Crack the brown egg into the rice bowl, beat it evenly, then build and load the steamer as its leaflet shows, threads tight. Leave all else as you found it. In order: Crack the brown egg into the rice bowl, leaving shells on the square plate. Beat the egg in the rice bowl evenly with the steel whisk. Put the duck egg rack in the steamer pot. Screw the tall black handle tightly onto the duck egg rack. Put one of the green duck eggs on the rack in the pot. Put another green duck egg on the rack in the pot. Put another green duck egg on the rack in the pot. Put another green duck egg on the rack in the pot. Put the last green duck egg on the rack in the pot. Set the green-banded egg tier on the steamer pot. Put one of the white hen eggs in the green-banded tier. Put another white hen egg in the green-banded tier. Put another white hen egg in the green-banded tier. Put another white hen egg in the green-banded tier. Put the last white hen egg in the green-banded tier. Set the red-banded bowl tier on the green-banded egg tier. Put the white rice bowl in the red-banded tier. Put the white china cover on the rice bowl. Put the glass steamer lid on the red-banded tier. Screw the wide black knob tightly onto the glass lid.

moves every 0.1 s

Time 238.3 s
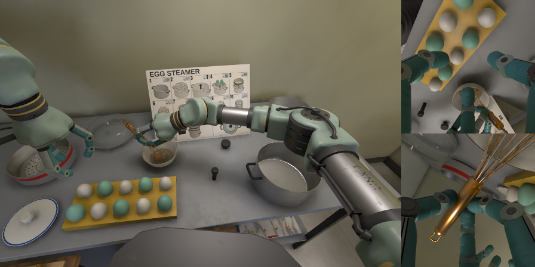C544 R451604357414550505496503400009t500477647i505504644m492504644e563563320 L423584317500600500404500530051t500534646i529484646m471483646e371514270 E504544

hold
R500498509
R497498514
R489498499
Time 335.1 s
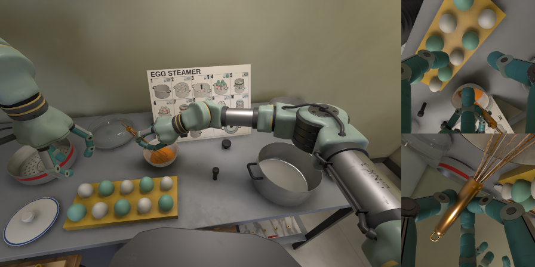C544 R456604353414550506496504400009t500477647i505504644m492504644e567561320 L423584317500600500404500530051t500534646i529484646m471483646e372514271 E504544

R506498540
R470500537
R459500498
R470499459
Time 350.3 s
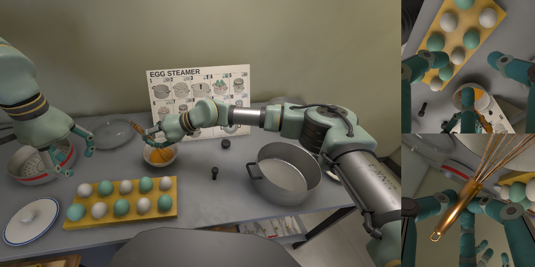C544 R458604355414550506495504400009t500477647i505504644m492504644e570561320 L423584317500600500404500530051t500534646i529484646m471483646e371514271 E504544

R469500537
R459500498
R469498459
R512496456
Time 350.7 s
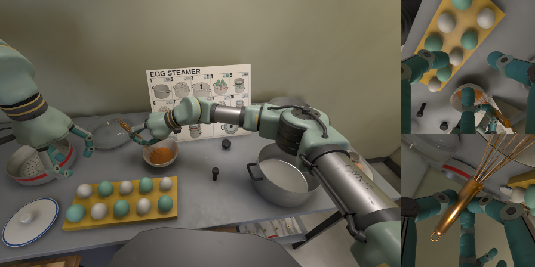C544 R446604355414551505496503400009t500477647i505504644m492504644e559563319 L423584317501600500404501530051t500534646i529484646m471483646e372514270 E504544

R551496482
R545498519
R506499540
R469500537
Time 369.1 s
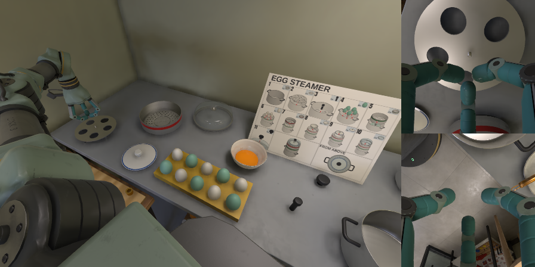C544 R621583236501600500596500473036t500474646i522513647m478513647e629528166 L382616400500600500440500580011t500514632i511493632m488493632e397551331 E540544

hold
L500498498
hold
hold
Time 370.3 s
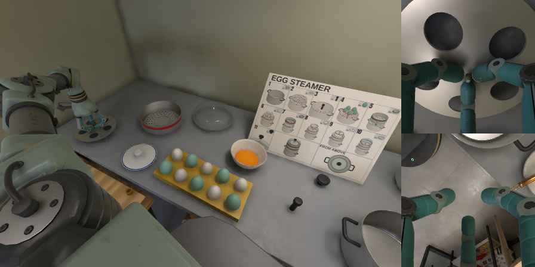C544 R621583236501600500596499473036t500474646i522513647m478513647e629527166 L382631401500600499440500580011t500514632i512493632m488493632e402553336 E540544

hold
hold
hold
Lt500496500i497502500m503502500
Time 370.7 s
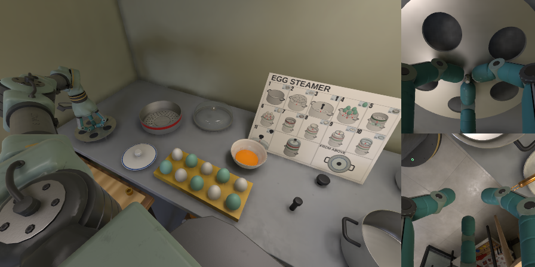C544 R621583236500600500596500473036t500474646i522513647m478513647e629527166 L382632401500600500440500580011t500514632i512493632m488493632e402553336 E540544

Lt500495500i496502500m504502500
Lt500495500i496502500m504502500
Lt500495500i496503500m504503500
Lt500495500i498501500m499500500
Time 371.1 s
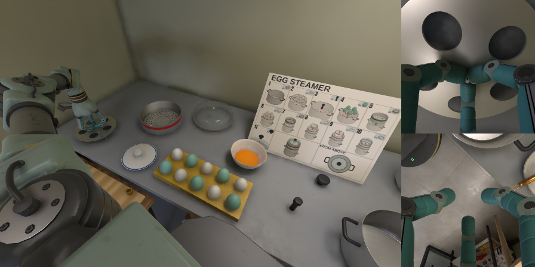C544 R621583236500600500596500473036t500474646i522513647m478513647e629527166 L382632401500600500440500580003t500509633i508495633m491495633e402553336 E540544

Lt500498498i496502497m504503497
Lt500492492i488507489m513507489
Lt500490490i485509485m517510485
Lt500490492i486508487m515508487
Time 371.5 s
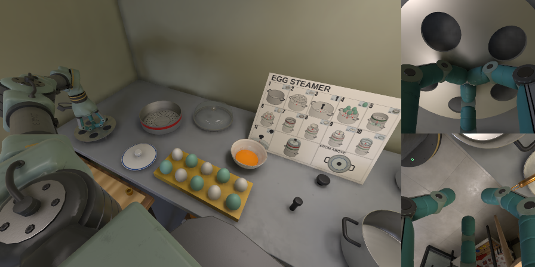C544 R621583236501600500596500473036t500474646i522513647m478513647e629527166 L382632401500600500440500580000t500507631i508496632m492496632e402553336 E540544

hold
hold
hold
L500489498
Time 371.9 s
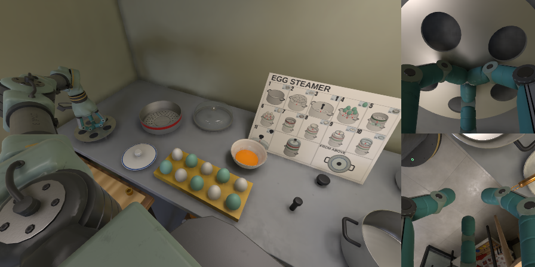C544 R621583236501600500596500473036t500474646i522513647m478513647e629527166 L382632401500600500440500580000t500507631i508496632m492496632e402553336 E540544

L500480498
L501469499
L501464499
L501463498t500489491i484509485m517509485
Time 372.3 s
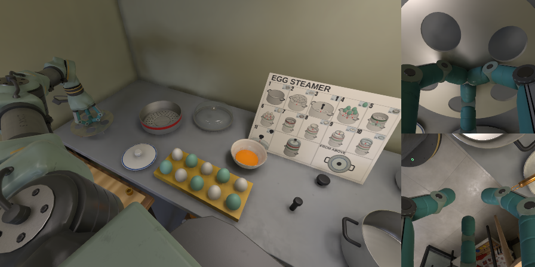C544 R621583236501600500596500473036t500474646i522513647m478513647e629527166 L382623401500600500440500580000t500507631i508496632m492496632e400552333 E540544

L500467498t500487490i482510483m519510483
L500478498t500486489i480511481m520511481
hold
hold
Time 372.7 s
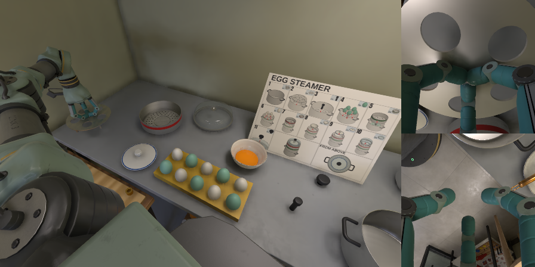C544 R621583236501600500596500473036t500474646i522513647m478513647e629527166 L382615401500600500440500580000t500507631i508495632m492496632e398551332 E540544

Lm521511480
hold
B500499500
B500492502
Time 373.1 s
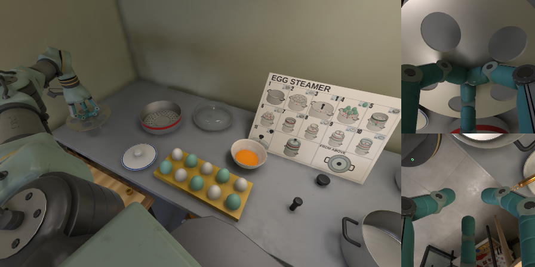C544 R621583236501600500596499473036t500474646i522513647m478513647e629527166 L382616401500600500440500580000t500507631i508495632m492496632e398551332 E540544

L501497498 B501478506
R502500497500500501500 B502462510
B503449513
B503441514
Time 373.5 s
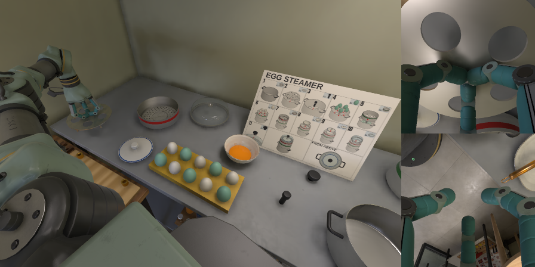C544 R622583235500600500596500473036t500474646i522513647m478513647e627528165 L383615400500600500440500580000t500507631i508495632m492496632e397551333 E540544

B503438515
B503441515
B502448514
B502460510
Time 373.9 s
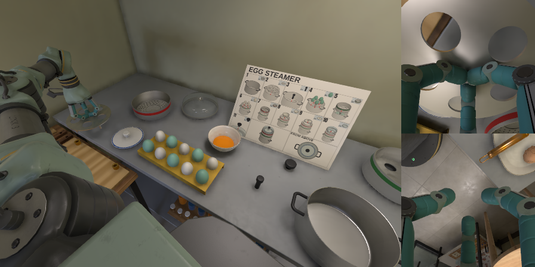C544 R620584237499600500596501473036t500474646i522513647m478513647e625527168 L381614401500600500440500580000t500507631i508495632m492496632e396551335 E540544

B501475506
hold
hold
hold
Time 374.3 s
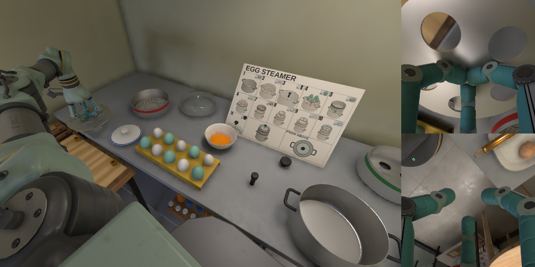C544 R620583237500600500596500473036t500474646i522513647m478513647e628527167 L382615401500600500440500580000t500507631i508495632m492496632e398551333 E540544

hold
hold
hold
hold
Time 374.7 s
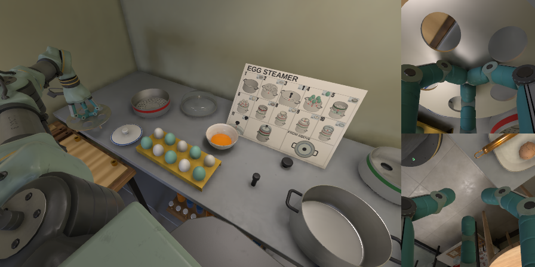C544 R621583236500600500596500473036t500474646i522513647m478513647e629527166 L382615401500600500440500580000t500507631i508495632m492496632e398551332 E540544

hold
hold
hold
Li479510480m521510480
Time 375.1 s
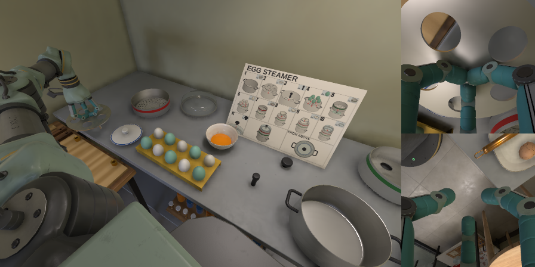C544 R621583236500600500596500473036t500474646i522513647m478513647e629527166 L382615401500600500440500580000t500507631i508495632m492496632e398551332 E540544

hold
L507496495
L521494488500501500500
L537491481500502500500
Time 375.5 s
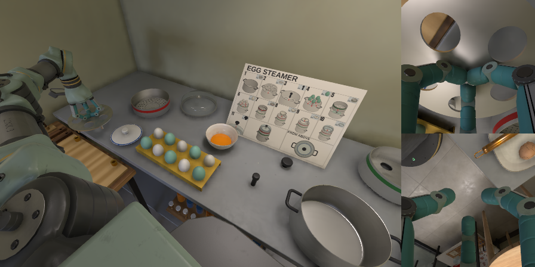C544 R621583236500600500596500473036t500474646i522513647m478513647e629527166 L386615399500600500440500580000t500506631i508495632m492495632e396551330 E540544

L548488475500502500500
L553487473500502500500
L555487472500503500500
L556487472e493507489
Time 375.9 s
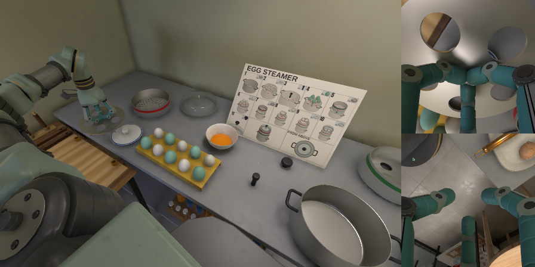C544 R621583236500600500596500473036t500474646i522513647m478513647e629527166 L404611390499600501443499582000t500506631i508495632m492495632e389555322 E540544

L556487472500503499500
L556488472499502499500
L556490472499503499500
L556491471499503500500
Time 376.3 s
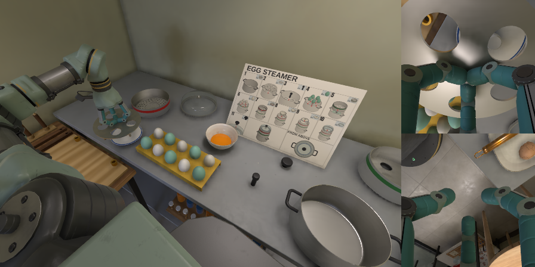C544 R621583236500600500596500473036t500474646i522513647m478513647e629527166 L421608382500600500445499583000t500506631i508495632m492495632e388556320 E540544

L556493471
L556494471500503499500
L555496471500503499500
L555496470499503499500
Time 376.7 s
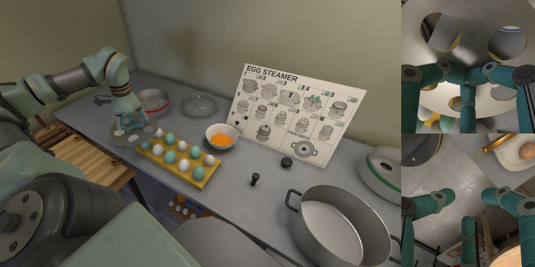C544 R621583236500600500596500473036t500474646i522513647m478513647e629527167 L443606371500600501448499586000t500506631i508495632m492495632e390554323 E540544

L555496470499503500500m522509480
L555495471
L555495471500503499500
L555495471
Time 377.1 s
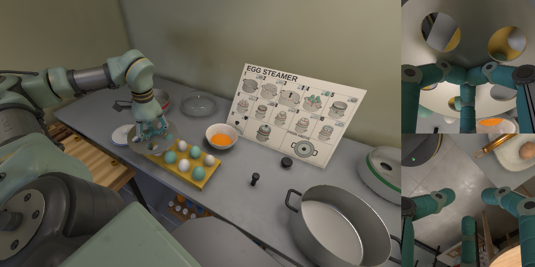C544 R621583236500600500596500473036t500474646i522513647m478513647e629527166 L462605361499600500451499587000t500506631i508495632m492495632e397550331 E540544

L555496471500503499500e534481530
L555496470e539478532
L555496471500503500500e545477533
L554496471e550481532
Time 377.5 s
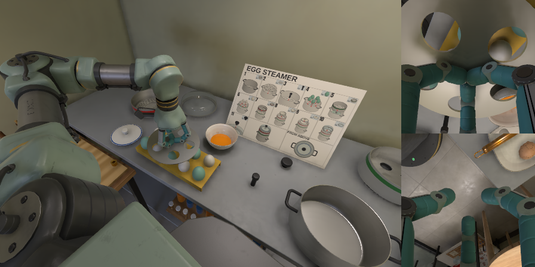C544 R621584236500600500596500473036t500474646i522513647m478513647e628527166 L482605351499600501454499589000t500506631i508495632m492495632e410543342 E540544

L554496471500503499500e555484530
L555495471499503499500e558484528
L555496471499503499500e562485525
L555496471499503499500
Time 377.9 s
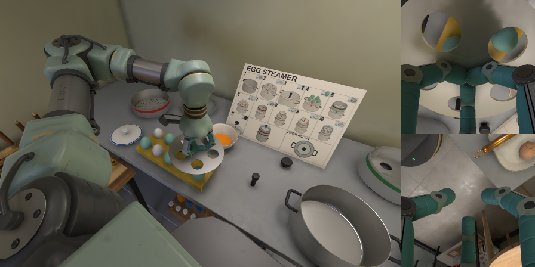C544 R620583236500600500596500473036t500474646i522513647m478513647e628527166 L498604342499600500456500590000t500506631i508495632m492495632e429537352 E540544

L554496471500502499500
L554496471500503499500t500488490m522509479
L554496471
L554496471500503500500
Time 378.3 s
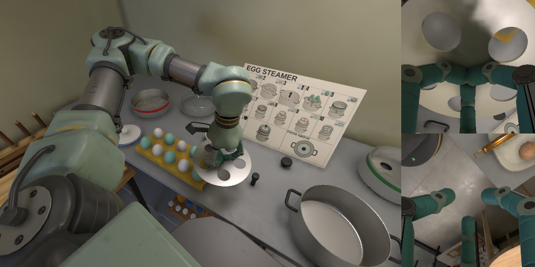C544 R620583236500600500596500473036t500474646i522513647m478513647e628527166 L520603331500600500460500591000t500506631i508495632m492495632e453534358 E540544

L554496470
L554497470500503500500
L553498470500503499500
L553498470500503499500e564499488
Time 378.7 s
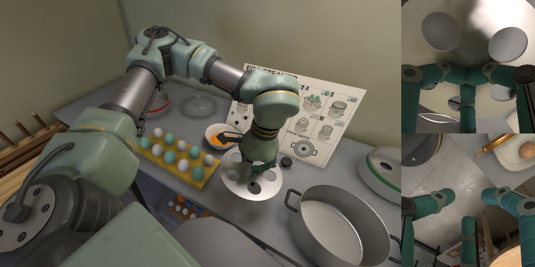C544 R620583236500600500596500473036t500474646i522513647m478513647e628527166 L539602321499600500463499593000t500506631i508495632m492495632e477534357 E540544

L553497470500503499500e562498484
L553496470e560499481
L553497470500503499500e557500478
L552497470e555501475
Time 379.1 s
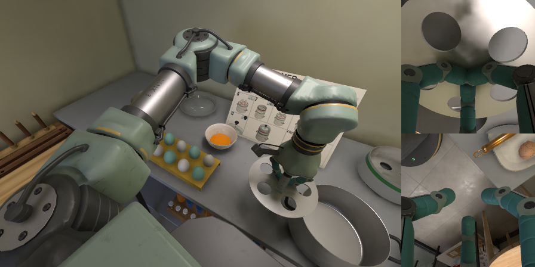C544 R620583236500600500596500473036t500474646i522513647m478513647e628527166 L558602310499600500466499594000t500506631i508495632m492495632e498533350 E540544

L553498470500503499500e554500471
L553497470500503499500
L553497470500503499500i478510479
L552499470500502499500
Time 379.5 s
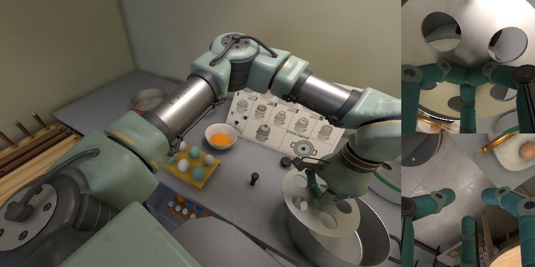C544 R620583236500600500596500473036t500474646i522513647m478513647e627527166 L577601300499600500469499595000t500506631i508495632m492495632e517533339 E540544

L549506471500502499500
L541516476500502499500
L526529485
L511532494500501499500
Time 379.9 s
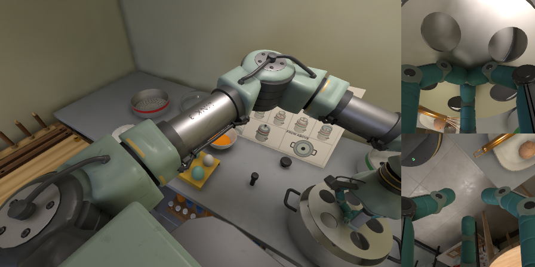C544 R620583236500600500596500473036t500474646i522513647m478513647e627527167 L591608292499600500471500596000t500506631i508495632m492495632e530537328 E540544

L501523499
hold
L498500500
hold
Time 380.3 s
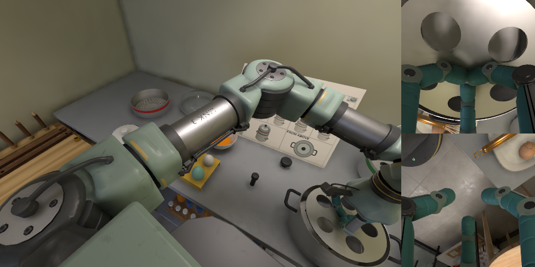C544 R620583236500600500596500473036t500474646i522513647m478513647e627527166 L591612292500600500471500596000t500506631i508495632m492495632e531541327 E540544

hold
hold
hold
L497498501
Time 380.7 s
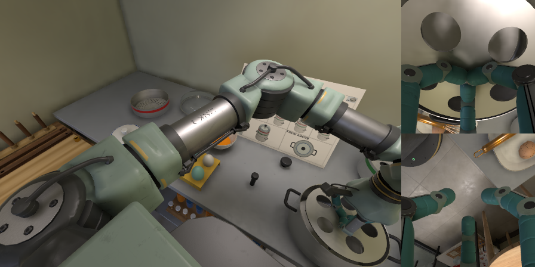C544 R620583236500600500596500473036t500474646i522513647m478513647e627527167 L591613292500600500471500596000t500506631i508495632m492495632e531541328 E540544

L496498502
hold
hold
Lt500489491i478510478m523509478
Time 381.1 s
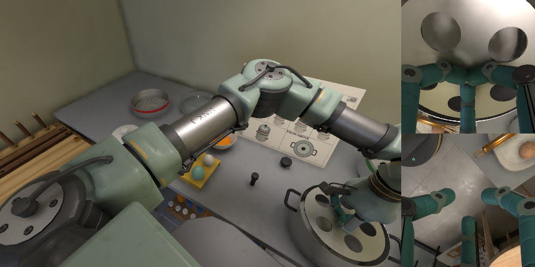C544 R620583236500600500596500473036t500474646i522513647m478513647e627527167 L590613292500600500471500596000t500506631i508495632m492495632e530541328 E540544

L499499499
hold
E492500
E468500
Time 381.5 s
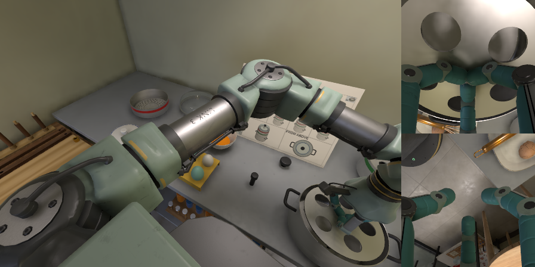C544 R620583238500600500597500474036t500474646i522513647m478513647e628527168 L590613293500600500470500595000t500506631i508495632m492495632e529541328 E539544

L498498500 E436500
E411500
E405500
E424500
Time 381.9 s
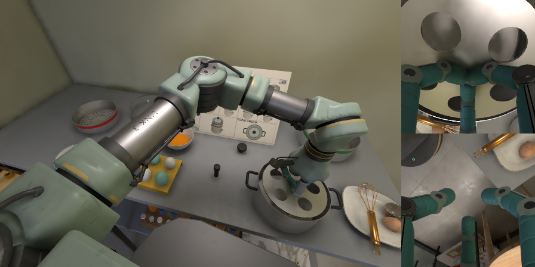C544 R611583275500600500600500506036t500474646i522513647m478513647e641527212 L565613318500600500441500581000t500506631i508495632m492495632e496541332 E520544

hold
hold
hold
hold
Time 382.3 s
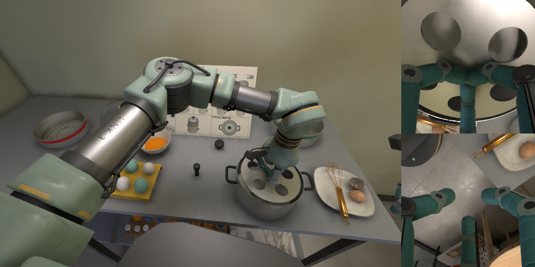C544 R605583287500600500598500518036t500474646i522513647m478513647e642527228 L554613325500600500432500573000t500506631i508495632m492495632e485541331 E514544

hold
hold
hold
L498511499498500499500
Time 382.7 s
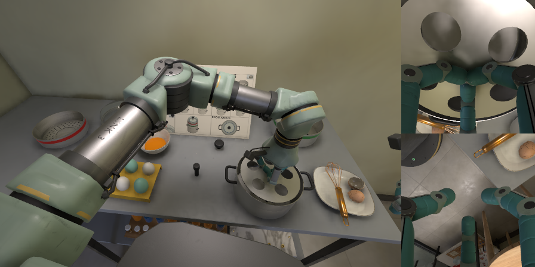C544 R605583288500600500598500518036t500474646i522513647m478513647e642527228 L554613325500600500432500573000t500506631i508495632m492495632e484541331 E514544

L498523500497500498500
L498533500496500498500
L498532500498500498500
L498528500
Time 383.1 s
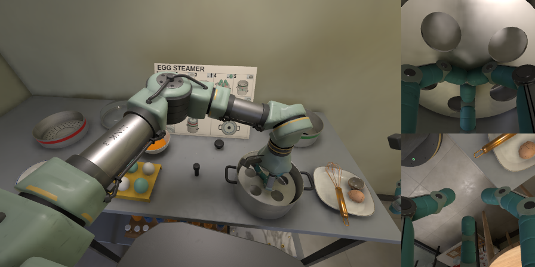C544 R605583288500600500598500518036t500474646i522513647m478513647e642527228 L554624325502600496432504573000t500506631i508495632m492495632e484549332 E514544

L499524499
L499518499
L499513498
L498507499
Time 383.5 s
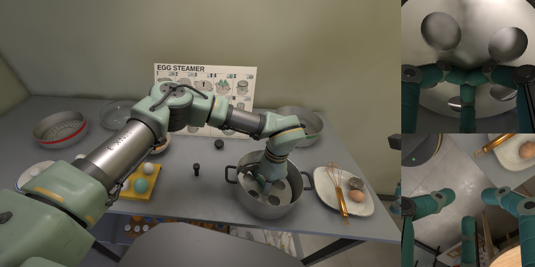C544 R605583287500600500598500518036t500474646i522513647m478513647e642527228 L554630325502600497432504573000t500506631i508495632m492495632e484554331 E514544

hold
Lt500489492
hold
hold
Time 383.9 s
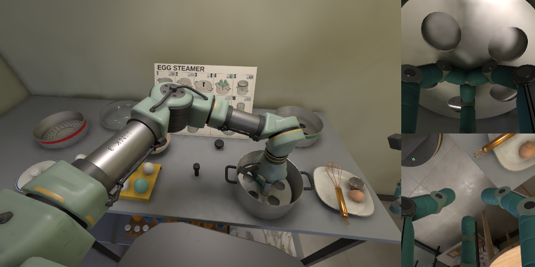C544 R605583288500600500598500518036t500474646i522513647m478513647e642527228 L554631325502600497432504573000t500506631i508495632m492495632e484555332 E514544

hold
Lt500495496i487506490m513505490
Lt500501500i499500500m501500500
Lt500502500i501499500m499499500
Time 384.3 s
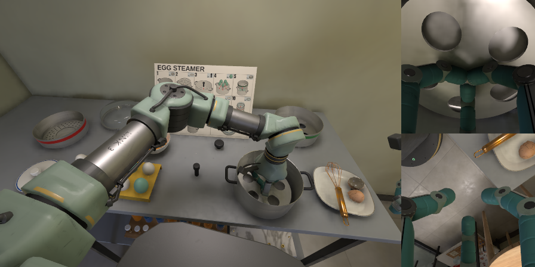C544 R605583288500600500598500518036t500474646i522513647m478513647e642527228 L554631325502600497432504573001t500507632i508495632m492495632e484555332 E514544

Lt500503500i502498500m498499500
Lt500503500i503498500m497498500
Lt500508500i507496500m493496500
L499499499t500508501i507497500m492496500
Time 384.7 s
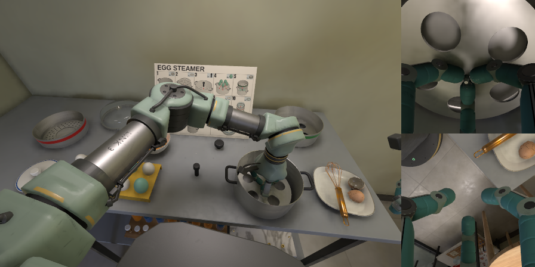C544 R605583288500600500598500518036t500474646i522513647m478513647e642527228 L554631325502600497432504573012t500513631i513492632m488492632e484555331 E514544

Lt500508501i504498500m492496500
Lt500506502m497499501
Lt500505502m500500501
L499495499
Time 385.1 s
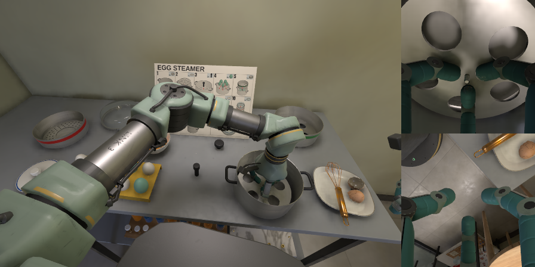C544 R605583288500600500598500518036t500474646i522513647m478513647e642527228 L554631325502600497432504573021t500518632i515491632m483490633e484555332 E514544

L499487499m502501500
L499475499
L499463499t500498500
L498455499
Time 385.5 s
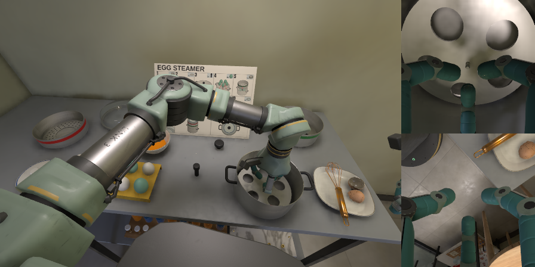C544 R605583288500600500598500518036t500474646i522513647m478513647e642527228 L554622325502600497432504573021t500520633i515491632m485491633e483550332 E514544

L499450499
L498451499
L499456499
L498468499
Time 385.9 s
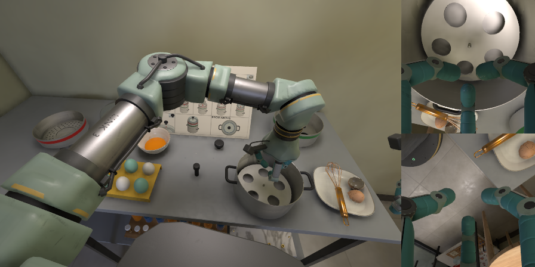C544 R605583288500600500598500518036t500474646i522513647m478513647e642527228 L554606325502600497432504573020t500518633i515491632m485491633e482539332 E514544

L499481499
hold
hold
hold
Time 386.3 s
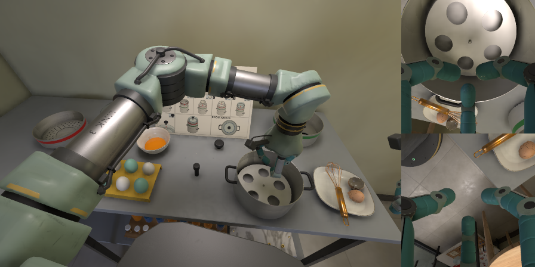C544 R605583288500600500598500518036t500474646i522513647m478513647e642527228 L554603325502600497432504573020t500518633i515491632m485491633e482536331 E514544

Li500500501m499500500
Lt500507506i507496507m493496506
Lt500527514i524487515m476486515
Lt500545515i540477516m460477516
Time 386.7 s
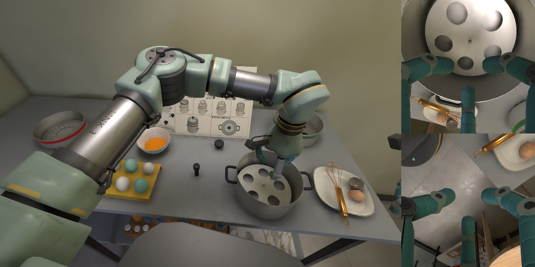C544 R605583288500600500598500518036t500474646i522513647m478513647e642527228 L554603325502600497432504573050t500534644i528484643m472484643e482536331 E514544

Lt500552508i547473508m453473508
Lt500538500i532481500m468481500
Lt500521497i519489497m481489497
Lm492495498
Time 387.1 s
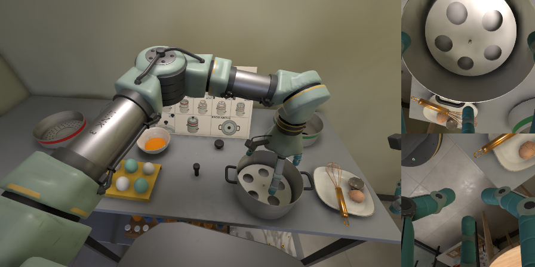C544 R605583288500600500598500518036t500474646i522513647m478513647e642527228 L554603325502600497432504573140t500579647i567461648m433461648e482536331 E514544

Lt500503499i504498499
hold
hold
L483499504t500494500i497502500m504502500
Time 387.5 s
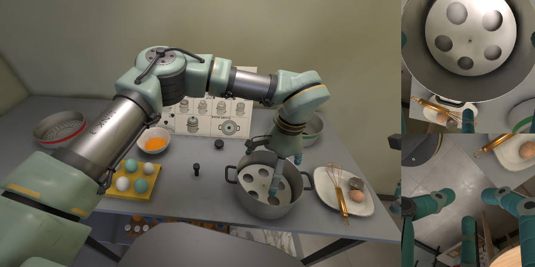C544 R605583288500600500598500518036t500474646i522513647m478513647e642527228 L554603325502600497432504573142t500582646i570459647m429459647e482536331 E514544

L467500508t500487500i490506500m511506500
L450500513501500500500t500488500
L443500515t500490500i491505499m509505499
L440499516501500501500t500494500i492505499m509505499
